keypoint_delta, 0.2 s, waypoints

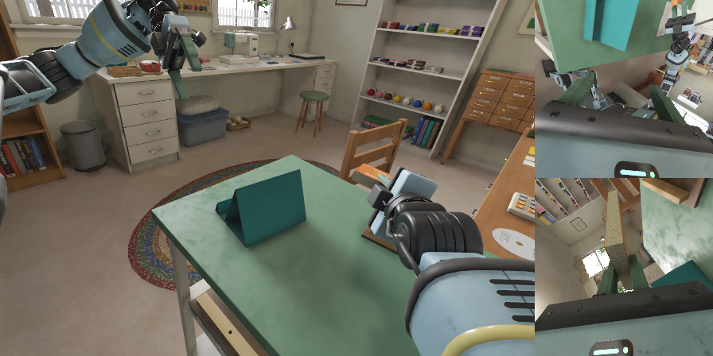R 242 268 432, 13 26 96, -28 94 -21, 20. L -160 135 604, 44 67 -60, 43 -74 -51, 92. Base. Camera 429, 4 52 85, 100 -7 0

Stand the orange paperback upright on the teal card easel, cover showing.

R484486490470505499475466509 L517503506496496500486486467 B500500500
